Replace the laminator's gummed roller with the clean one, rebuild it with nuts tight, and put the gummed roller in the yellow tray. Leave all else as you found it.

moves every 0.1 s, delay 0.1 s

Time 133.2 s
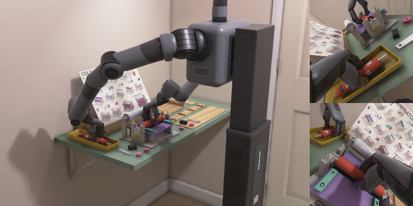C518 R493682732501600498418502557030t517523623i526569625m506569624r485569621e575611782 L427696708499600501440500420027t517475624i526430625m506432625r485430621e455589645

R500492500t500495500i501505500m500506500r499506500 L500493499t500507500i500496500m500493500r500496500
R500483500500501500500t500492500i501508500m500508500r499508500e499493505 L500484500i500496500m500492500r500497500
R500477500t500494500e498490506 L499476501t499508500m500493499
R501475500e499491506 L500474500t499502500i500501500m500499500
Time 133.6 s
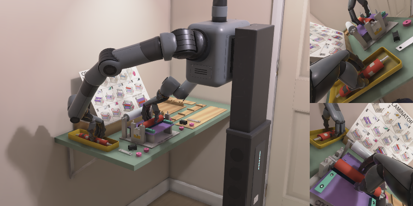C518 R493676732500600498419501558044t517516623i526577625m506577624r485577621e574609783 L427690708499600501440500420040t517481624i526426625m506425625r485426621e454583643

R501478500e500493505 L500472500t500499500i500501500m500502500
R500482500r500501500e499494504 L500472500t500498500i500501500
R499485500 L500474500
R500489501 L500479500t500499500e498487492
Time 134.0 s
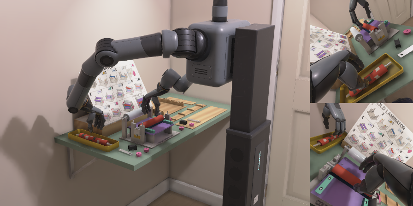C518 R493668732500600498418502558046t517515623i526578625m506578624r485578621e574606785 L427678708499600501440500420037t517480624i526427625m506427625r485426621e452573639

R500493500 L500487500e499496493
Le500499497
hold
hold
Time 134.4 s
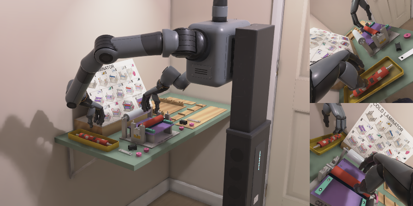C518 R493666732501600498418502558046t517515623i526578625m506578624r485578621e574605785 L427675708499600501439500420037t517480624i526427625m506427625r485426621e451572637

hold
Lt500503501i501495502m500504498r500501500
Lt499513501i501485502m500517488r501513494
Lt500524500i503476500m500528468r502529476
Lt500527498i502475498m500523460r502531457
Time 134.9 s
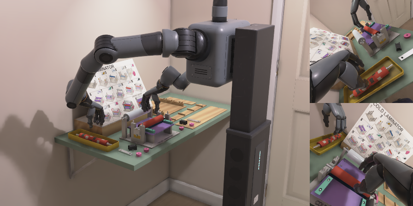C518 R493666732501600498418502558046t517515623i526578625m506578624r485578621e574605785 L427675708499600501439500420041t517484624i527420626m506434620r485430620e451572637

Lt501520497m500511467r501517460
Lm500503485r500504473
Lt500504499m500501494
Li500499500m500499497r500500494
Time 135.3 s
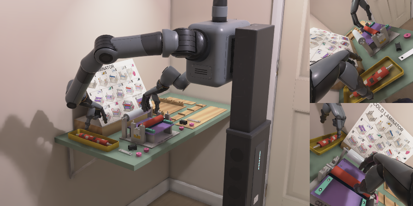C518 R493666732501600498418502558046t517515623i526578625m506578624r485578621e574605785 L427675708499600501439500420068t517511622i529396624m506457578r487460573e451572637

hold
hold
hold
Rt500497501i500504501m500496498r500499499
Rt500489502i501513502m500481488r501486494
